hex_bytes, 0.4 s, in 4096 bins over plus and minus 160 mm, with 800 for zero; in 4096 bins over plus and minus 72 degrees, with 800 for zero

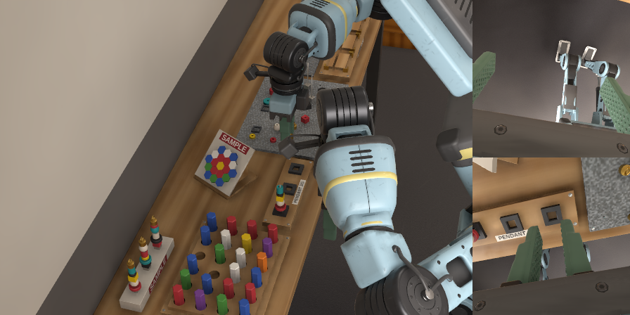R 57 1103 1337, 0 100 -1, 30 1 95, 21. L 124 947 944, 0 100 0, 30 0 95, 110. Base. Camera 2040, -3 66 75, 100 5 0

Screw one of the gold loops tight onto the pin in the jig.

8AFC9C9247F980D801CE4800800800800800800000800800800
